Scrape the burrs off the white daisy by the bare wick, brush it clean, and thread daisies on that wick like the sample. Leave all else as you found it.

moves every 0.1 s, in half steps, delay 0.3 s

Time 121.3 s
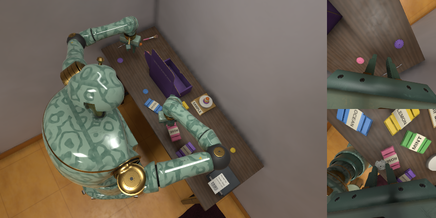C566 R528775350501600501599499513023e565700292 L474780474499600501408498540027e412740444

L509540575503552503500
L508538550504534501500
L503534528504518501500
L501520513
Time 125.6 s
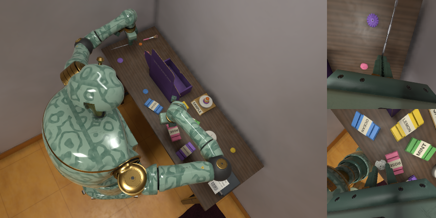C566 R526774352488598515598509519023e567706282 L471781481500600499462500593003e411742443

R490490508525492515500 L506470375474564483500e480504491
R488490507525492515500 L515476374475564479500
R488488507525492515500 L525484374476560475500
R490488508525494515500 L533490376478556474500
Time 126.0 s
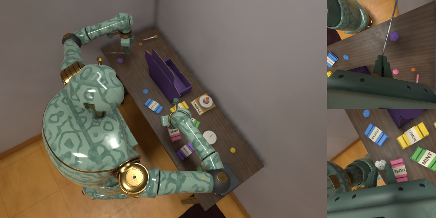C566 R523772354474590534594517529023e567715269 L469771451504598479512520597003e399736442

R490488508525494515500 L540494378480552474500e540558482
R490488508525494515500 L548500382482548475500e556568475
R492488506526494513500 L553504386486540476500
R493488504524496512500 L559506387487532478500
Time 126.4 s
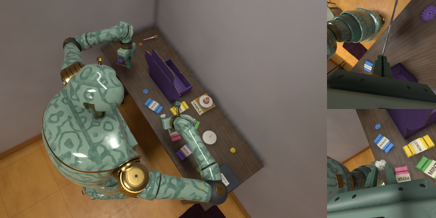C566 R521770355463580547591520537023e566720262 L474768428508593463552528581003e401742440

R491490504520496511500 L561508392492522483500
R493490504518496509500 L563510395495514488500e586554455
R493490504518496509500 L566510397e592548450
R493490502516498508500 L568508400e592538450
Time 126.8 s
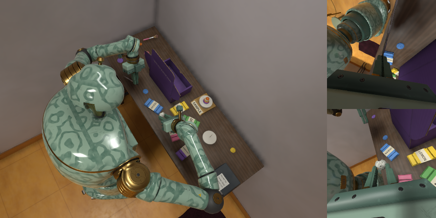C566 R518767357452565560586522545023e562728254 L487769400510586450580523556003e420758432

R493492502513498505500 L563506409e583526452
R495494503511498505500 L555502424e572518453
R493494502507500504500 L542496441
R493494502504500501500 L530494458
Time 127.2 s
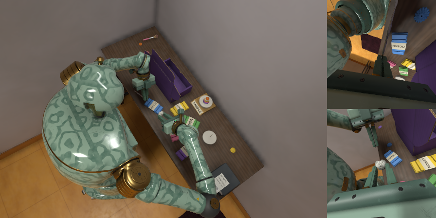C566 R517765358448554565584521550023e561731252 L499771380511585448583521552003e435765424

L516496479
L503498495
R498498499
hold
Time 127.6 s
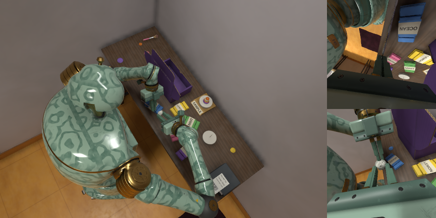C566 R516764359446549568583520552023e560733251 L509771366511585448583521552003e449768416

hold
hold
R501500502521482476500 L504480501489498493500
R503500503540464451500 L507462504481496487500
R503498503549456439500 L508458502479494486500
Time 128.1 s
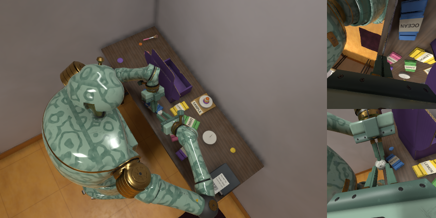C566 R516764359446549568583520552023e560733251 L509771366511585448583521552003e449768416

R505498505555452434500 L509464498480494489500
R505498505552454435500e495514503 L511476490487498493500
R503496503546462444500 L512488487495500497500
R502496501527478468500 L507498487
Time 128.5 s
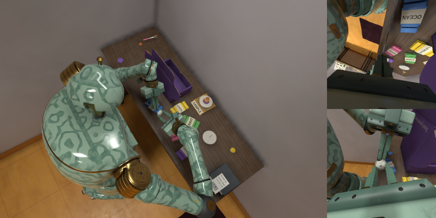C566 R517763360445549568559465573023e558737251 L511762367521574437583521552003e447770414

R498500499509492490500 L502504492
L499504496
R498498501
hold
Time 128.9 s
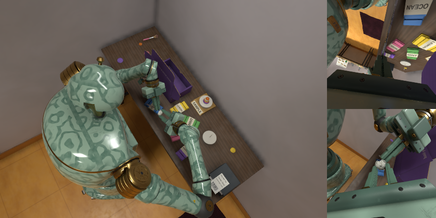C566 R518763360445548568532437571023e557739251 L513761364522572435583521552003e448771412

hold
R496498499479520525500 L499502496
R494500498458538551500 L497502495
R496500499453542562500 Le500506492
R498498499459538553500 L499502498
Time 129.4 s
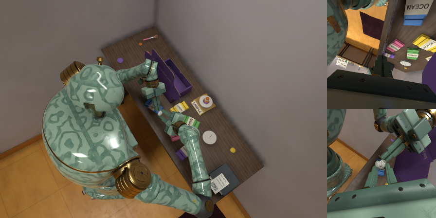C566 R517764360445549568540444573023e557738251 L513761364523572435583521552003e448771412

R500498500491508510500 L502502499
R503496505530476466500 L504502499
R500494506545462446500
R499494504542464449500 L499502498
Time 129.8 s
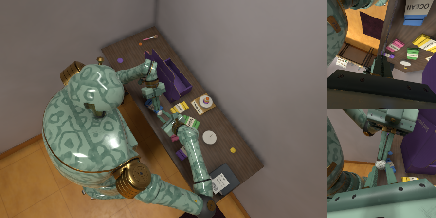C566 R517764359445549568569480570023e558736251 L513761364523572435583521552003e448771411

R498496501508492492500 L495502497
R496500499471526538500e506486500 L495502497
R497500497456542557500
R497498497459538553500 L499502498
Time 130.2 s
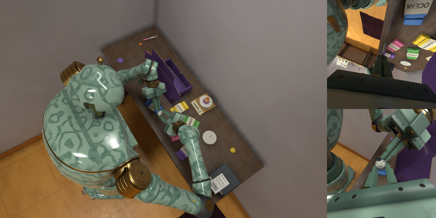C566 R517764360445549568539443572023e557739251 L513761364523572435583521552003e449771411

R498498499491508510500 L502502499
R503496505528476464500 L504502499
R502494507545460446500
R501494504542462449500 L499502498
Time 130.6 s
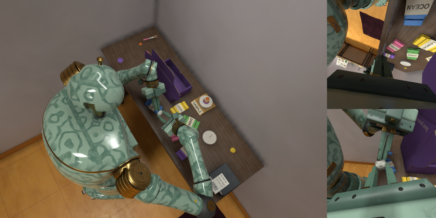C566 R517764359446549568567477570023e558736251 L513762364523572435583521552003e448771411

R496496501508494492500 L497502497
R492498498473526538500 L497502497
R493498496456540557500e509480498 L499502498
R495498497457536553500e510478501 L501504498501500502500
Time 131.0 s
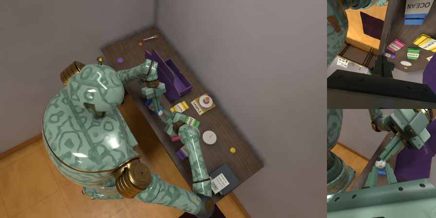C566 R518764360446549568542446573023e557739251 L513761364522572435583521551003e448771411

R499498502493508511500 L502502501
R503496505530476464500 L502504501
R503494505546460444500 L501504498
R501494504542464449500 L499502498
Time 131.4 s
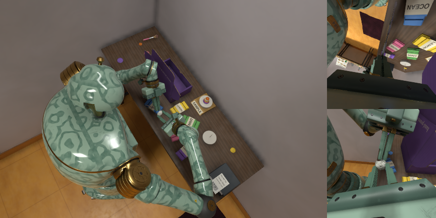C566 R517764359445549568567477571023e558736251 L513762364522573435583521552003e449771411

R495496503508494492500 L499502498
R492498498473524538500 L497502497
R493498496456540559500
R495498497454540556500 L501502496
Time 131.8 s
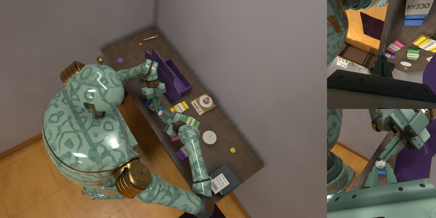C566 R518764360446549568542446573023e557738251 L513762364522573435583521551003e448771411

R496498499472526536500e508484500
hold
hold
hold
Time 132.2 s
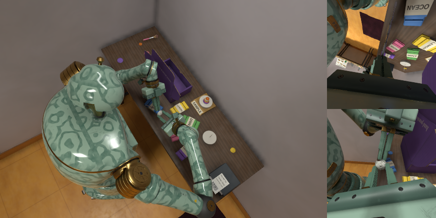C566 R516764359445549568573487568023e559735251 L513762364522573435583521552003e449771411

R501496504521482475500 L501502498
R504496507542464449500 L502502499
R502494507548458442500
R501494504542464449500 L499500498
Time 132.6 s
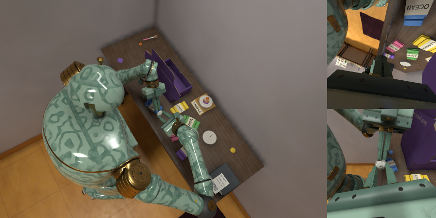C566 R517764359445549568568479570023e559736251 L513762364522573435583521552003e449771412

R496496501508494492500 L497500497
R492498498471526538500
R493498496456540557500
R495500497456540557500
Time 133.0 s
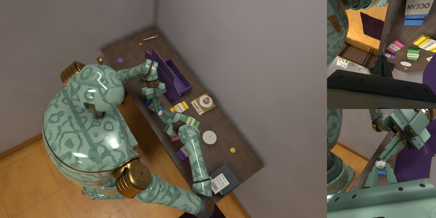C566 R518764360446549568542446573023e558738251 L513761364522573435583521552003e449771412

R498500499472526536500e506484500 L499502498
hold
hold
hold
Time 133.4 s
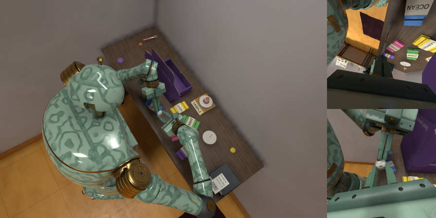C566 R516764359445549568573487567023e559735251 L513762364522573435583521552003e449771412

R501496502521482476500 L502502499
R503494505542464451500 L502502499502500501500
R501494504548458442500
R501494504542464449500 L499502498502500501500
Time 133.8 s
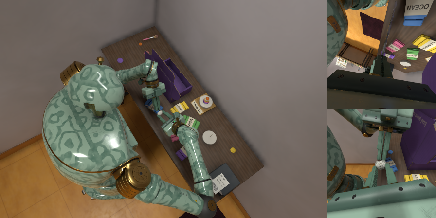C566 R517764359445549568568479570023e559736251 L513762364522573435583521552003e449771411

R496496501508494492500 L499502498
R492498498474526537500 L499502498
R493498496456540557500
R495498497456540557500
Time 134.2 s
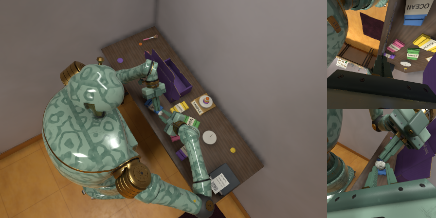C566 R518764360446549568543446573023e557738251 L513762364522573435583521552003e449771412

R498498499472526536500e508484502 L501502498
hold
R499498502499502504500
hold
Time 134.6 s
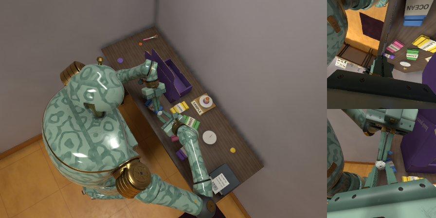C566 R516764359446549568573487567023e559735251 L513762364522573436583521552003e449771412

hold
R498496501481518524500 L497500495
R496496499461534548500 L495500495502502501500
R494496498451544561500
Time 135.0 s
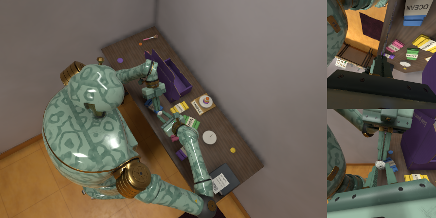C566 R516764359445549568573489567023e559735251 L513762364522573436583521552003e449771412

R492496498444552570500
R492494500441554573500
R494492500443552574500e511472505
R494492500447548567500 L501502498
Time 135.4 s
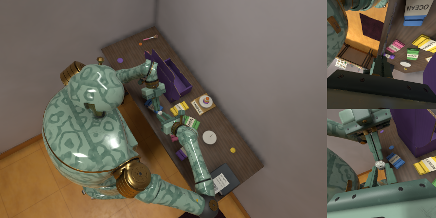C566 R516764358445549568584534542023e560733251 L513762364522574436583520552003e449770412

R496494501460538551500 L502502499
R499498502496506507500 L502502499
R502500501532472463500 L502502499501500502500
R504502501548458442500
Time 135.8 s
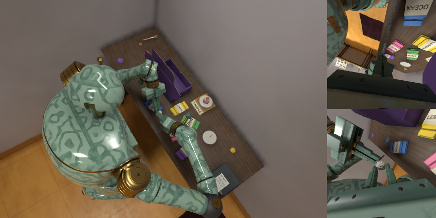C566 R514763358446550568560580490023e562727252 L513762364522574436583521552003e449770412

R501502502543462447500
R498498501506494491500 L497502497
R496494501471526538500 L495500495
R496492501456542559500
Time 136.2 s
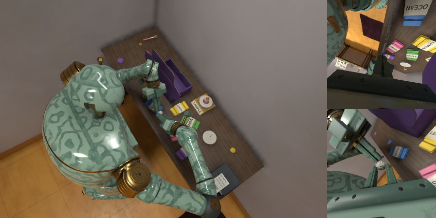C566 R515764358445549568577560519023e561729251 L513762364521574436583521552003e450770413

R496494501457540553500e509474506 L499502498
R499496502491508510500 L502504501
R501500502530474464500 L504502501
R504502501548460444500 L502502499
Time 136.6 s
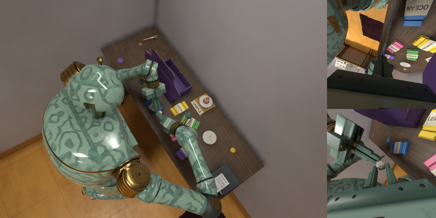C566 R514763358445549568561579491023e562728251 L513762364521574437583521552003e449770413

R502502501545462448500 L499502496502500501500
R498498499509492490500 L495502495
R496494501469526537500 L495500497
R495492503454542558500
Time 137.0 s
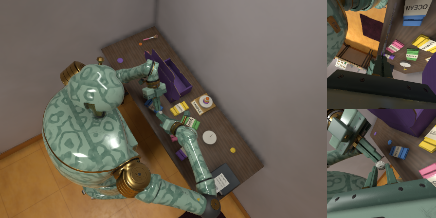C566 R515764358445549568579557523023e561731251 L513762364521575437583521552003e450770413

R495494503457540553500e510474509 L501502498
R499496502493508511500 L502502499
R502500501530474464500 L504502499
R502502501548460442500
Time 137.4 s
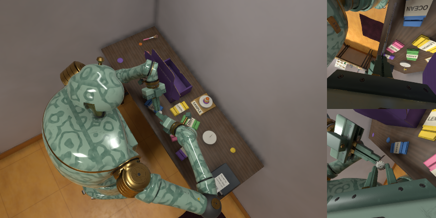C566 R514763358446550568557581487023e562726252 L513762364521575437583521552003e449770413

R502500501545462448500 L499502498502500501500
R499498502508492492500 L495502497
R496496501469526537500 L495500497
R496494501454542558500 L497500495e503502495
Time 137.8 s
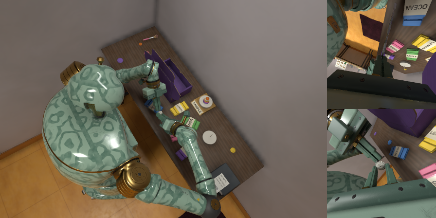C566 R515763358446549568578560518023e561729251 L514762364521575437583521552003e450770413

R496494501457540553500 L501502496e504502493
R499496502493508511500 L502502499e505500497
R501500502530474464500 L502502501e504498499
R502502501546460444500 Le502498499
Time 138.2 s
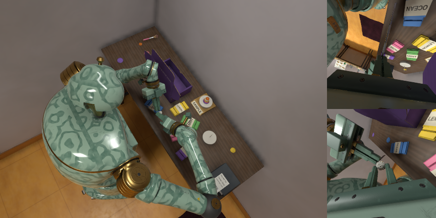C566 R514763358445550568557581487023e562727252 L513762364521575437583521552003e450770412

R502500501543462447500 L499502498502500501500
R499498502509494490500 L497502495
R496496501471528538500e507482504 L497500495
R496492501454542558500 L497500495
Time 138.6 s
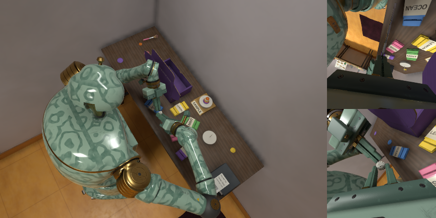C566 R515763358445549568578560518023e561730251 L513762364521575437583521552003e450770413

R495492503457540555500 L499502498501502502500
R498496501493508511500 L502502501
R501500502532474465500 L504504499
R504502501548460444500 L502504499
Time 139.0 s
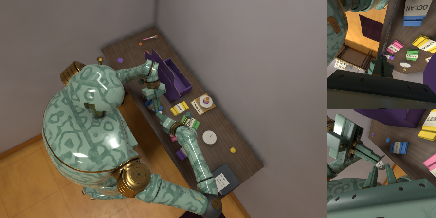C566 R514763358446550568557581486023e562726252 L513762364520576438583521552003e450769413

R501500502546460444500 L499502498
R501500502530474464500
R499498502
R498498501502498499500
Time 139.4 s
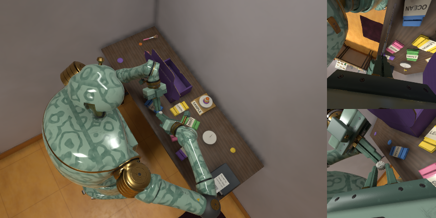C566 R515764358446549568580555524023e561731251 L513762364520576438583521552003e451769413

hold
hold
L494500507
R498496501499502502500 L490500514504500501500
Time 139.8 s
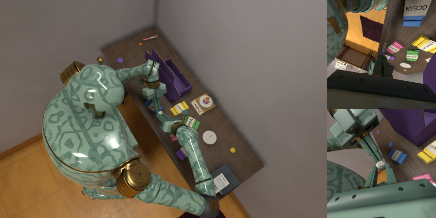C566 R515764358445549568582550530023e560731251 L513762364520576438583521552003e451769413

R498498499494506507500 L491506510511502505500
R499500498488510513500 L494514500518506511500
R499500498487512517500 L498516493523506516500
R498498499488510515500 L503514490526506517500e546460520
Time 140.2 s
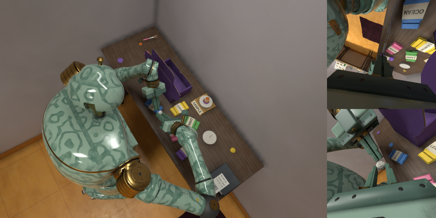C566 R515763358446549568581551529023e560731251 L512762366519577439583521552003e450768415

R500498500492506508500 L503514490526508517500
L503512490525506517500
L507502489518504511500
L509490488509502504500
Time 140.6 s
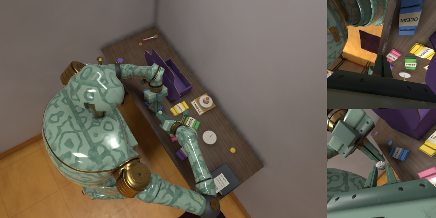C566 R515763358445549568577562517023e561730251 L512766364506589454583521552003e457761420

L506486491
L501488498
L499492502
L499494502
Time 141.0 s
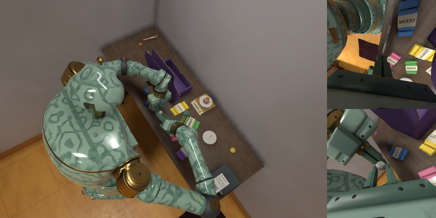C566 R515763358445549568577562517023e561730251 L514766362498594465583521552003e467752422

R499502498
hold
R499504498501498496500
R501504498519482474500 L498496499
R504506499540464449500 L496496499
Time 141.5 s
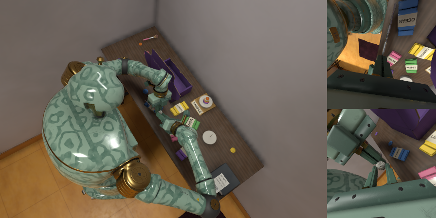C566 R515763358446549568577562517023e561730251 L513765362498593464583521552003e467752422

R508506502553452433500e494518500
R509506504559448425500e494516500
R507502504557450426500
R504502501544460441500 L500496500
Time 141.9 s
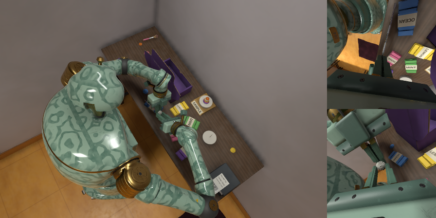C566 R516763359445548568583527549023e560733251 L513765362499594465583521552003e467752422

R502504499507494489500 L503498503
R499504498469528537500
R493502494448546563500 L503496503e503488511
R489500493439552573500 L501496502e503484513
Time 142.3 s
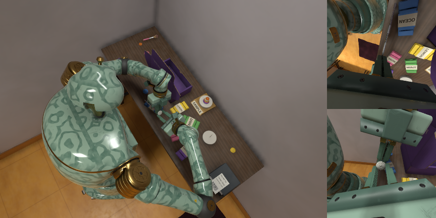C566 R517763359445548568571483569023e558736251 L514765362498593464583521552003e467752422

R491500494440548571500
R493500496452538558500 L498496501
R497502497491506512500 L496496499
R501504498531472463500 L496496499
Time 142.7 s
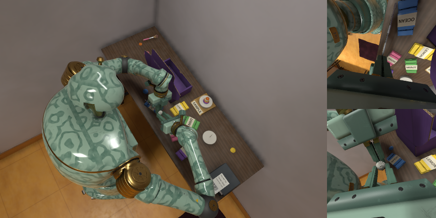C566 R516763359446549569584538539023e560733251 L514765362498593464583522552003e468750423

R504504501550454435500
R508504502557448424500e494516500
R507502504556450428500e494516500
R505502503546460442500e494516500 L500496500
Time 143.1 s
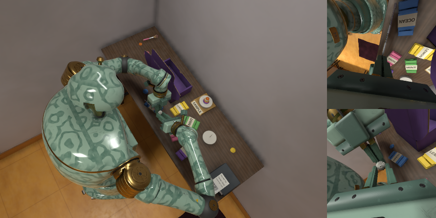C566 R515763359445548568583535543023e560732251 L513765362499594465583521552003e467750424

R502504499509494488500 L501496502502502501500
R497504495469528537500 L503498503
R493502494446546564500
R491500494437550572500
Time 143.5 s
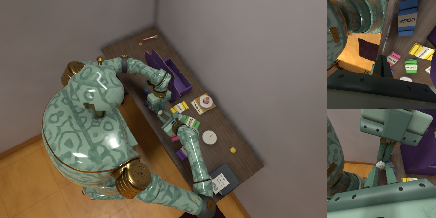C566 R516763359445548569571483569023e558736251 L513765362498594465583521552003e468749424

R491500496442548572500
R493500496454540556500 L499496502
R497502497491506510500 L496494499
R501504498529472462500e498506499 L496494499
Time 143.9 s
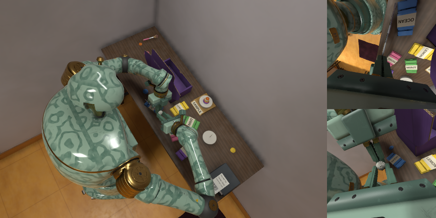C566 R516763359446549568584539539023e560733251 L514765362498594465583521551003e468749424

R504506501550454435500 L497496497
R508504502559448425500
R507502504556450428500 L500496500
R505502503546460442500 L501496502
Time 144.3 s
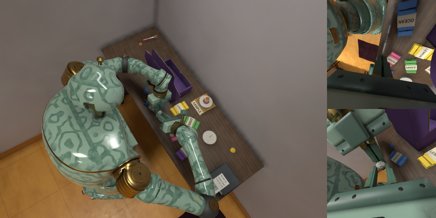C566 R515763358445548568583535543023e560732251 L513765362498594466583520552003e468749424

R502502501509492488500 L501496502
R499504496468528535500 L503498503
R493502494446546564500
R491500494439552575500e512472501
